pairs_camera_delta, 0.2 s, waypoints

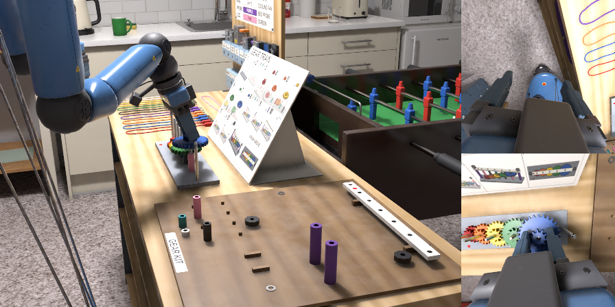R -99 -51 1368, 33 84 43, 37 30 -88, 33. L -507 -230 1786, 3 94 34, 95 8 -31, 94. Base. Camera 524, -3 -94 -34

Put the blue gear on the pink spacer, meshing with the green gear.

R: position x=+0 y=+15 z=+6 rotation rx=+0.0 ry=+0.1 rz=-0.1 grip=-32 | L: position x=+0 y=+0 z=+0 | base forward=+0 left=+0 turn_left=+0.0
